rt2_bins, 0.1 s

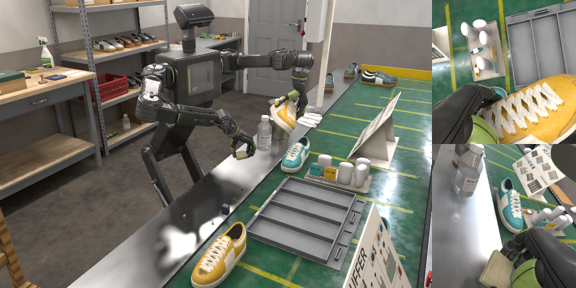R 424 -55 134, -10 4 -99, 31 95 1, 49, tips 15 15 124, 21 80 126, 4 80 125, -13 71 121, -27 76 109. L 553 74 326, -46 -47 -75, -54 -52 66, 74, tips 15 -1 124, 20 -90 125, 4 -89 125, -12 -90 122, -27 -88 109. Base. Camera 1360 -1074 837, -66 61 -43, 68 73 -1

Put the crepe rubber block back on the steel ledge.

0 127 129 125 128 127 142 163 128 128 128 128 128 128 128 128 128 128 128 128 128 128 128 128 128 128 128 128 128 98 128 128 128 128 128 128 128 128 128 128 128 128 128 128 128 128 128 128
